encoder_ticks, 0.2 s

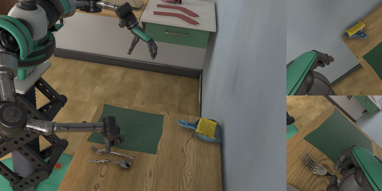R joints 44 50 -52 88 95 -69 -73, 457 -192 24, 0 0 -100, -6 100 1, 5, tips 18 33 105, 18 62 106, 6 43 73, -10 40 65, -21 39 59. L joints 71 71 -56 126 60 -79 52, 484 239 265, 0 0 -100, -100 0 0, 96, tips 15 12 123, 21 -106 124, 4 -106 125, -13 -107 122, -28 -104 102. Torso joints 244. Base. Camera 720 -1287 993, -11 84 -53, 98 19 9
2548,2620,1461,3053,3129,1264,1213,5,18,33,105,18,62,106,6,43,73,-10,40,65,-21,39,59,2861,2857,1408,3480,2728,1149,2639,96,15,12,123,21,-106,124,4,-106,125,-13,-107,122,-28,-104,102,244,0,0,2048

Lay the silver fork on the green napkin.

2547,2612,1459,3042,3127,1265,1203,3,18,30,107,17,65,108,6,43,74,-10,40,66,-21,39,60,2861,2857,1408,3480,2728,1149,2639,96,15,12,123,21,-106,124,4,-106,125,-13,-107,122,-28,-104,102,244,0,0,2048
